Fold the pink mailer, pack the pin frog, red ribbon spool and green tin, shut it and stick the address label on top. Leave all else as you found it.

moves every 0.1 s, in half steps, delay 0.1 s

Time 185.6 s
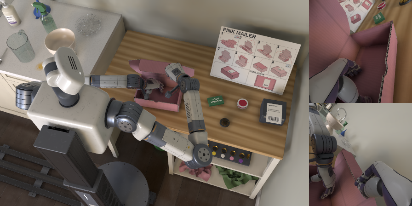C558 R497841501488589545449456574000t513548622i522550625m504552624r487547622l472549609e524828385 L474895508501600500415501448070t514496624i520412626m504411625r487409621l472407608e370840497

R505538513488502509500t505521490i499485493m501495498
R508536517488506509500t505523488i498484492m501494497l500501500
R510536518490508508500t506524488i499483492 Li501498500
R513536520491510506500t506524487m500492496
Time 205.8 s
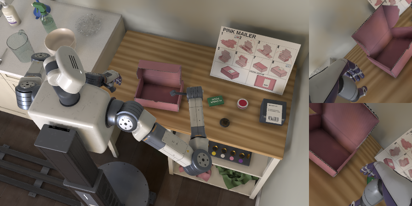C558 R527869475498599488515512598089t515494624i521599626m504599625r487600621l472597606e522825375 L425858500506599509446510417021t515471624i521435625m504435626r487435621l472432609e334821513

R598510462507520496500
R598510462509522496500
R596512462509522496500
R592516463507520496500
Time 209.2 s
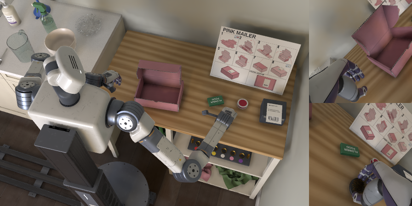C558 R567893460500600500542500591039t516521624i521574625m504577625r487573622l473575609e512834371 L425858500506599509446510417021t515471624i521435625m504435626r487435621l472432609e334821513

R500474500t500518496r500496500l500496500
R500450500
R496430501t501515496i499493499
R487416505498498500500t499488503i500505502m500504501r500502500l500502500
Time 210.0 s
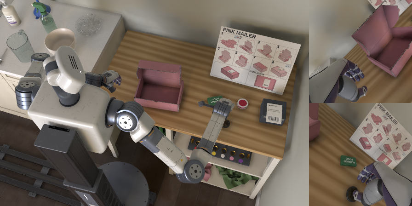C558 R561874462500600499538501592029t515525624i521569625m504570625r487570622l473572609e515829368 L425858500506599509446510417021t515471624i521435625m504435626r487435621l472432609e334821513

hold
hold
R505510497t500497500i500503500m500503500r500503500l500503500
R511520495500502500500t500485500i500515500m500515500r500513500l500515500
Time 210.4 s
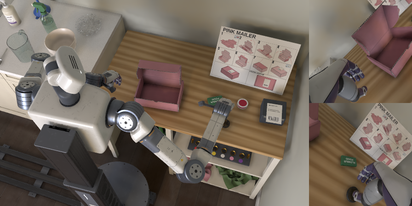C558 R561874462500600499538501592031t515524624i521570625m504570625r487570622l473572609e515829368 L425858500506599509446510417021t515471624i521435625m504435626r487435621l472432609e334821513

R515524495502504500500t500477500i500522500m500521500r500522500l500521498
R515524493m500518500
R515524493500502500500
R515524495500504500500r500503500l500502499
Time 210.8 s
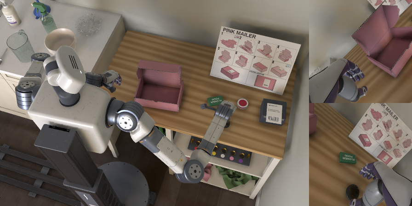C558 R564879461500600499540501592071t515504624i521590625m504590626r487590622l473592608e514830368 L425858500506599509446510417021t515471624i521435625m504435626r487435621l472432609e334821513

R515522495
R513522493502502500500
R509514496l500499501
hold
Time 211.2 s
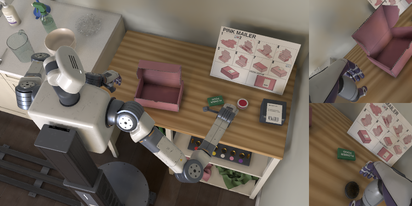C558 R567884460500600500542500591077t515501624i521592625m504593625r487593622l473594607e514831369 L425858500506599509446510417021t515471624i521435625m504435626r487435621l472432609e334821513

R500500500l500499500
Rl500501500
R500502500t500508500i500493500m500494500r500495500l500496501
R500516500t500514500i500487500m500488500r500489500l500487501
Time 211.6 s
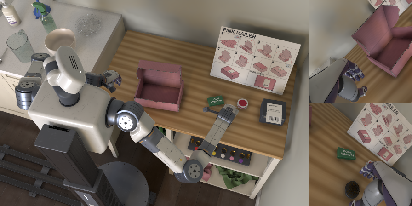C558 R567884460500600500542500591076t515501624i521592625m504593625r487593622l473592608e513831369 L425858500506599509446510417021t515471624i521435625m504435626r487435621l472432609e334821513

R500532500t500513500i500487500m500488500r500489500
R498538500t500512500i500488500m500488500r500488500
R498536502t500510500i500489500m500488500r500488500l499493499
R500522500t500509500i500495500m500495500r500493500l499497500
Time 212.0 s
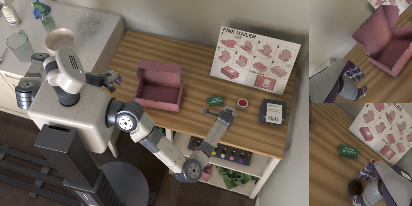C558 R567890460500600500542500591048t515515624i521577625m504579626r487581622l473578609e513833370 L425858500506599509446510417021t515471624i521435625m504435626r487435621l472432609e334821513

R500508500t500502500i500496500m500498500r500494500l500496500
Rt500505499m500497499r500495500l500496500
Rt501513497i500493498m500494498
Rt502520496i500490498m500493498
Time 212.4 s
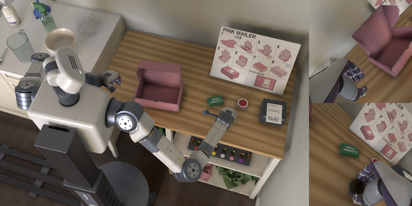C558 R567892460500600500542500591039t515519624i521572626m504575626r487570622l472572609e512834371 L425858500506599509446510417021t515471624i521435625m504435626r487435621l472432609e334821513

hold
Rt501521495i499489498m500491498r500498500l500497500
Rt501515497i499491498m501492498
Rt500509499i499494499m501494499
Rt500505499i500496499m501495499
hold
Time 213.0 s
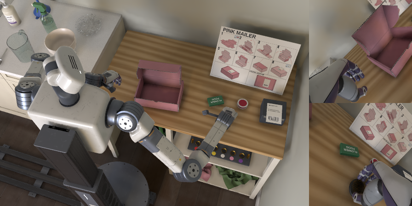C558 R567892460500600500542500591038t515520624i521571625m504574626r487567622l472568609e512834371 L425858500506599509446510417021t515471624i521435625m504435626r487435621l472432609e334821513

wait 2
R500508498t500505500i500498500m500497500
R500512498t500502500i500499500m500499500
Rt500499500i500501500m500501500r500501500l500501500
R500510498t500497500i500503500m500503500r500504500l500504500
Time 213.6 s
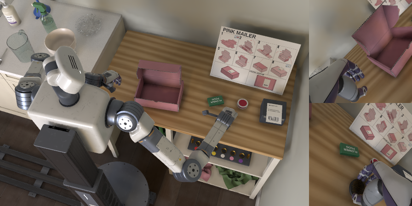C558 R567893460500600500542500591040t515518624i522572625m504575626r487567622l472568609e512834371 L425858500506599509446510417021t515471624i521435625m504435626r487435621l472432609e334821513

Ri500503500m500503500
hold
Rt500507500i499495500m500494499r500499500
Rt500507500i499495500m500494499
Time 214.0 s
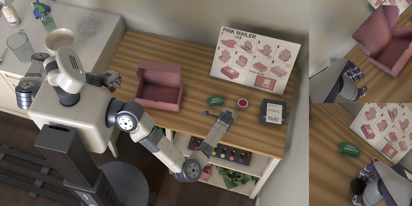C558 R567894460500600500542500591045t515516624i522575625m504578626r487571622l472572609e512835371 L425858500506599509446510417021t515471624i521435625m504435626r487435621l472432609e334821513

Rt500506500i500495500m500499499
Rt500506499i500498499m500499499l500499500
Rt501514497i500494498m500497499
Rt502522495i499490498m500494499
Rt502522495i499489498m500493499
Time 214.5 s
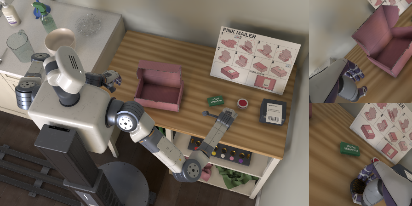C558 R567894460500600500542500591039t515520624i521573625m504576625r487569622l472571609e512835371 L425858500506599509446510417021t515471624i521435625m504435626r487435621l472432609e334821513

Rt501521495i500488497r500499500
Ri500487497m501492498l500499500
hold
hold
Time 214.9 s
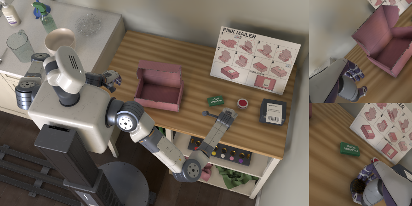C558 R567894460500600500542500591038t515521624i522572625m504576625r487569622l472570609e512835371 L425858500506599509446510417021t515471624i521435625m504435626r487435621l472432609e334821513

R500478500
R500452500
R498428502
R490418502498498500500
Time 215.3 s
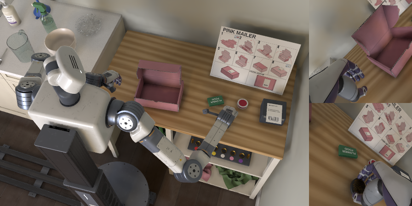C558 R567889460500600500542500591038t515521624i522572625m504576625r487569622l472570609e513833370 L425858500506599509446510417021t515471624i521435625m504435626r487435621l472432609e334821513

R468428513496494501500
R442450523494488501500
R421468532492482502500
R408480537491480504500
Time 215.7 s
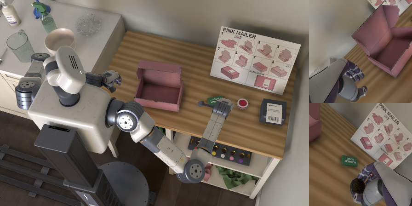C558 R558874463500600497536503593038t515521624i522572625m504576625r487569622l472570609e515829368 L425858500506599509446510417021t515471624i521435625m504435626r487435621l472432609e334821513

R404484540491478504500
R402484540493478504500
R404486538493480504500
R403488536492484502500
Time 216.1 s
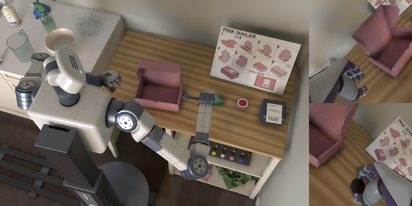C558 R540871470499600491523509597038t515521624i522572625m504576625r487569622l472570609e519826371 L425858500506599509446510417021t515471624i521435625m504435626r487435621l472432609e334821513

R403490534494486501500
R401492532497490503500
R400494528498494502500
R397496527500496502500
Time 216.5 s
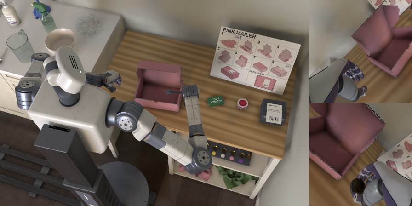C558 R516869478499599486512514598038t515521624i522572625m504576625r487569622l472570609e523826378 L425858500505599509446510417021t515471624i521435625m504435626r487435621l472432609e334821513

R400498528500496500500
R400500530500496500500
R403502536502496502500
R407504541504496501500
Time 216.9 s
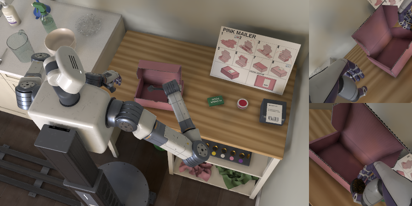C558 R494869484499599486509514599038t515521624i522572625m504576625r487569622l472570609e522833389 L425858500505599509446510417021t515471624i521435625m504435626r487435621l472432609e334821513

R410506549508496500500
R414510556508496500500
R419512561510496500500
R424514562510496500500
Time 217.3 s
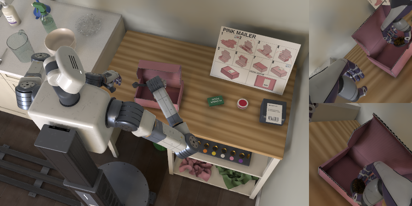C558 R475871495500600491506509599038t515521624i522572625m504576625r487569622l472570609e513846404 L425858500505599509446510417021t515471624i521435625m504435626r487435621l472432609e334821513

R433522556510496500500
R445534549508496500500
R469552536506496501500
R489566523506496501500
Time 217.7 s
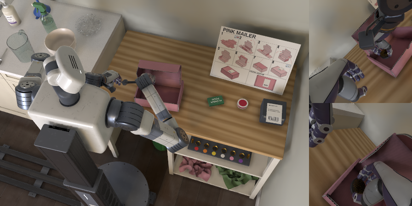C558 R462877507500600497503503600038t515521624i522572625m504576625r487569622l472570609e502854415 L425858500506599509446510417021t515471624i521435625m504435626r487435621l472432609e334821513

R499566513
R501556506
R502544502
R502532500
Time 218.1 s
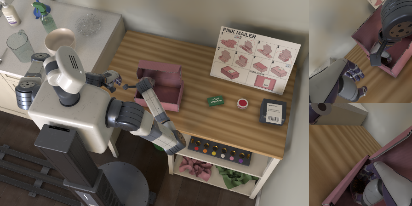C558 R461889510500600499502501600038t515521624i522572625m504576625r487569622l472570609e499856413 L425858500506599509446510417021t515471624i521435625m504435626r487435621l472432609e334821513

R502518498
hold
hold
R500502500t500511498i499494499m500496499
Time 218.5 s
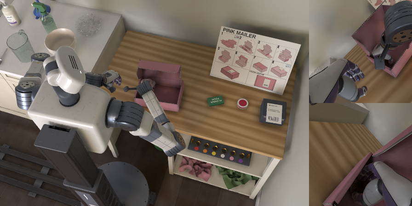C558 R461893510500600500502500600038t515521624i522572625m504576625r487569622l472570609e498856412 L425858500506599509446510417021t515471624i521435625m504435626r487435621l472432609e334821513

Rt501500500i500499500m500499500
Rt500498500i500502500m500502500r500502500l500502500
Rt500496500i500504500m500505500r500505500l500505500
Rt500490500i500511500m500511500r500512500l500516500
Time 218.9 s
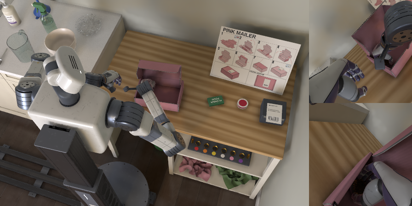C558 R461893510500600500502500600041t515519624i522574625m504576625r487569622l472570609e498856412 L425858500506599509446510417021t515471624i521435625m504435626r487435621l472432609e334821513

Rt500478500i500523500m500522500r500521501l499522498
R500500500t500479501i500524500m500521500r500528499l500522495
Rt500484500r500520499l501513495
Rt500493499r500511499l501507497
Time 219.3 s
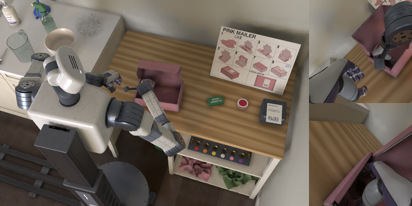C558 R461893510500600500502500600083t515499625i522597626m504597626r487592623l471594607e498856412 L425858500506599509446510417021t515471624i521435625m504435626r487435621l472432609e334821513

hold
hold
Rl500501500
Rt500499500
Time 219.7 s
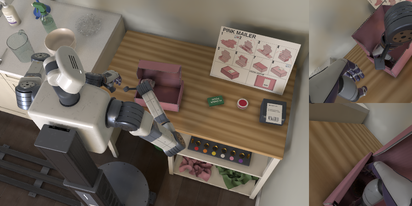C558 R461893510500600500502500600094t515492624i521602625m504602625r487603622l472601604e498856412 L425858500506599509446510417021t515471624i521435625m504435626r487435621l472432609e334821513

hold
R500488500
R500466500
R499440496
R498416492
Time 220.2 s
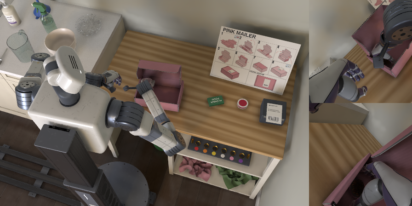C558 R461890510500600500502500600095t515491624i521602625m504602625r487603622l472600605e498856413 L425858500506599509446510417021t515471624i521435625m504435626r487435621l472432609e334821513

R508414482496502499500
R528430467494504499500
R551454454492504500500
R570476439488504501500
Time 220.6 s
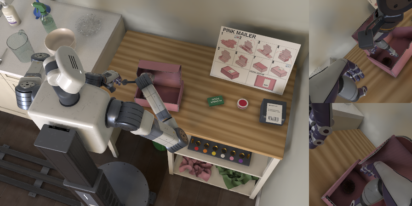C558 R464873506500600498503502600095t515491624i521602625m504602625r487603622l472600605e502854415 L425858500506599509446510417021t515471624i521435625m504435626r487435621l472432609e334821513

R581488433488504501500
R585492432490506500500
R589492439490506502500
R593494447492504502500
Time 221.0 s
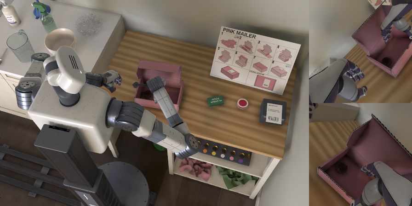C558 R480870492500600490507510599095t515491624i521602625m504602625r487603622l472600605e514845402 L425858500506599509446510417021t515471624i521435625m504435626r487435621l472432609e334821513

R597498458494504499500
R603498465
R604500471500504500500e520446442
R605500473500504500500e507460449
